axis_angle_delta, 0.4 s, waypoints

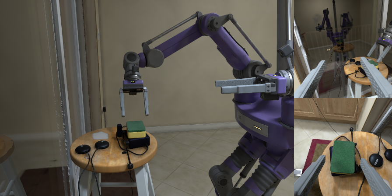R 568 86 850, 0 64 -77, 100 0 0, 80. L 356 349 999, 95 -30 -10, -30 -95 -1, 80. Camera 638 872 1110, -14 -96 -25, -99 15 0

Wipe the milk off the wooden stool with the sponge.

right position: 0.2 2.1 -3.7
left position: 0.0 0.0 0.0
